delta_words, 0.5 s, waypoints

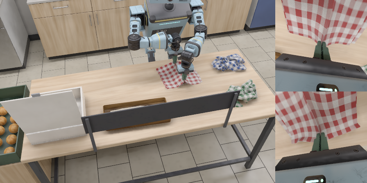R 250 1312 1609, 2 100 -6, -98 1 -19, 2. L 299 1311 1411, 0 100 1, 98 0 19, 2. Base. Camera 1386, -2 71 70, 100 3 0

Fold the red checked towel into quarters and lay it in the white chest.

R left 21 up 51 away 3 ccw 1 close 2 L left 17 up 51 away 3 ccw 1 close 1 B500500500
